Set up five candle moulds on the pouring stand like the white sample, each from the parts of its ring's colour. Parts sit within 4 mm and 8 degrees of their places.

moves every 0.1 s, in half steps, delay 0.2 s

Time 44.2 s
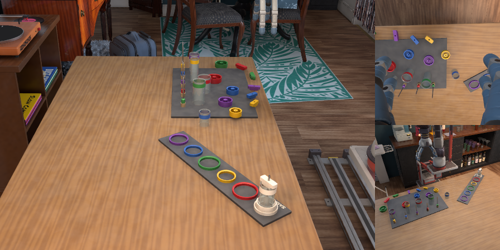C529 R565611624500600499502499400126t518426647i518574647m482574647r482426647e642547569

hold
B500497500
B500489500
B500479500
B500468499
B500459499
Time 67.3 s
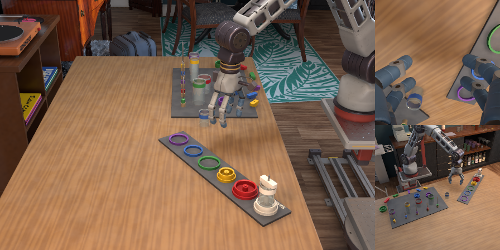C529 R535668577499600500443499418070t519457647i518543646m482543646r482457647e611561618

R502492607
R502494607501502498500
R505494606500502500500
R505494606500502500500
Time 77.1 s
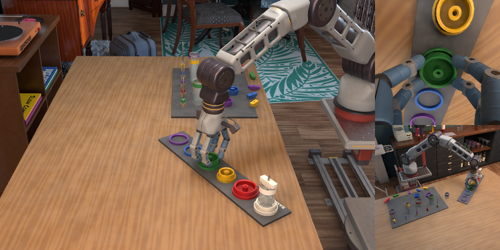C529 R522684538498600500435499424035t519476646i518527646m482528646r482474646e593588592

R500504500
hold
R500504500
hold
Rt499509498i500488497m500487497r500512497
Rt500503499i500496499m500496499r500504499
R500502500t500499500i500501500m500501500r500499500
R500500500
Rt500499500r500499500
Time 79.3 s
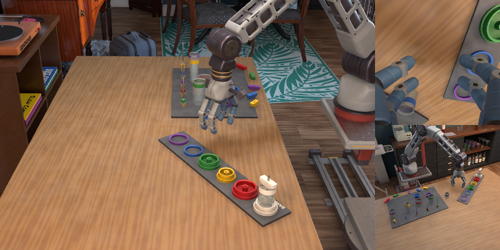C529 R529673572498600500435498424062t518461646i518539646m482539647r482462646e603568611

R522494607501500498500
R522496607
R524496608
R524498608
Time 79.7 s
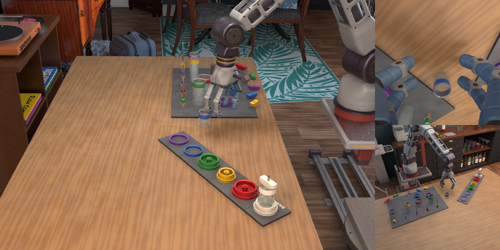C529 R534671595499600500435499424062t518461646i518539646m482539647r482462646e610560623

R522500607501500498500
R522500607
R522500607
R522504607
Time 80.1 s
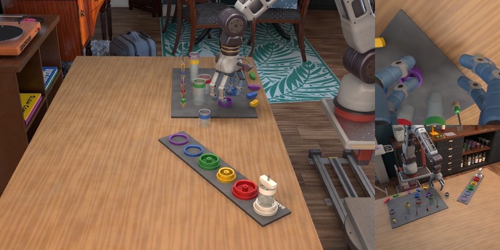C529 R539671618499600500435499424062t518461646i518539646m482539647r482462646e616555634

R522506607501500498500
R522510607
R522512601
R520522585
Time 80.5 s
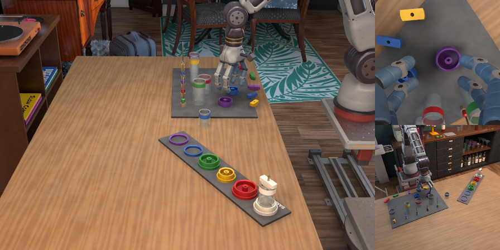C529 R544672645500600499435499424062t518461646i518539646m482539647r482462646e621552645

R513530564
R507530536
R501524511
R500514500
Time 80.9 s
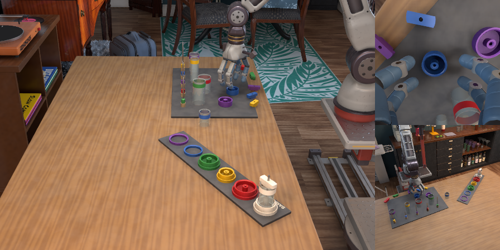C529 R548677659500600499435499424062t518461646i518539646m482539647r482462646e620553649

hold
hold
hold
R500502500t500503500i500497500m500497500r500503500
R500506500t500505500i500495500m500495500r500505500
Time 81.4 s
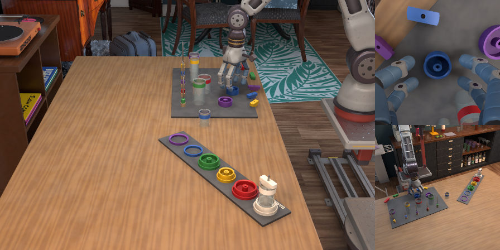C529 R548680659500600500435500424062t518461646i518539646m482539647r482462646e618553650

R500510500m500495500
R500510500t500505500i500495500m500495500r500505500
R500510500t500505500i500495500m500495500r500505500
R500510500t500505500i500495500m500495500r500505500
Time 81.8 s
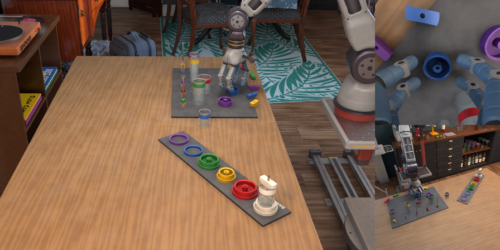C529 R548681659500600500435500424052t518466646i518534646m482534647r482466646e617554650

R500512500t500505500i500495500m500495500r500505500
R500512500t500505500i500495500m500495500r500505500
R500508500t500505500i500495500m500495500r500505500
Rt500505500i500495500m500495500r500505500
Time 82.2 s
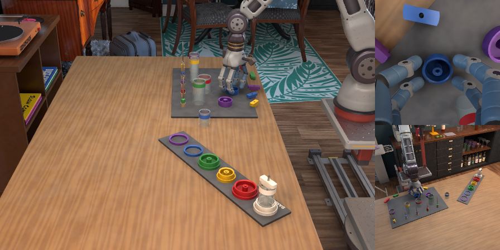C529 R548683659500600500435500424041t518472646i518529646m482529647r482471646e616554650

Rt500505500i500495500m500495500r500505500
Rt500505500i500495500m500495500r500505500
Rt500499500i500495500m500499500r500501500
R498492499t500503499i500494498m500494498r500506498
R498478499t500508497i500489496m500487496r500512496
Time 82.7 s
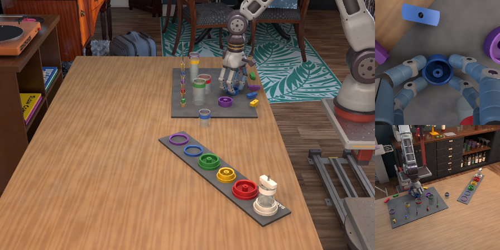C529 R548684659500600500435500424030t518478647i518524647m482524647r482477647e615555651

R496462486t500513496i500485494m500483494r500518494
R487450462
R475450434
R469462417
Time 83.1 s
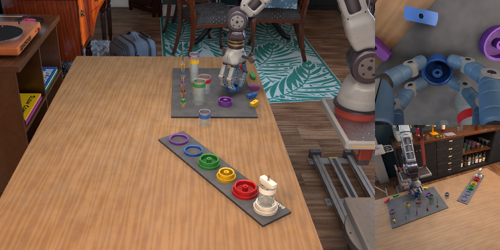C529 R547680658500600500435500424027t518478646i518521646m482522646r482478646e618554650

R467472407
R467480403
R466486401
R465488403
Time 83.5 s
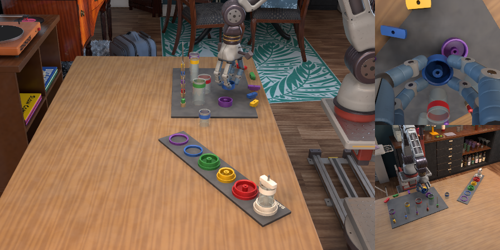C529 R540670639500600501435500424026t519479646i518522646m482522646r482478646e618553641

R465490403
R465492403
R464494400
R466496401
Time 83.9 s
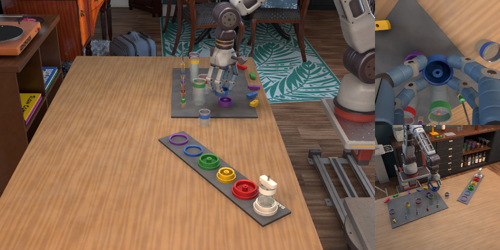C529 R533668617500600501435501424026t519479646i518522646m482522646r482478646e612557633

R465500403
R465500403
R464502400
R464504400
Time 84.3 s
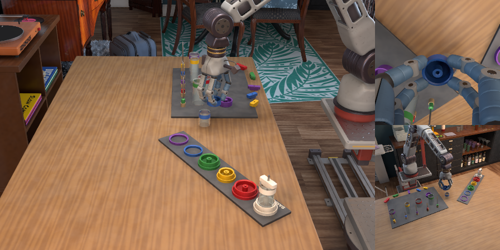C529 R526667599500600501435501424026t519479646i518522646m482522646r482478646e606562626

R465506403499500502500
R465510403
R466516404
R467526407
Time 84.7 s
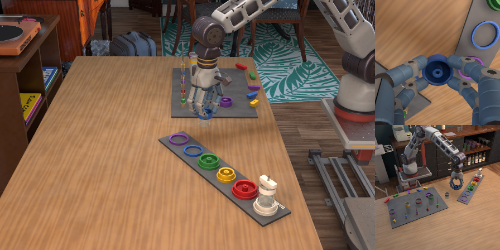C529 R518668577500600501435501424026t519479646i518522646m482522646r482478646e598570614

R473534425
R481546449
R490544474
R496534489
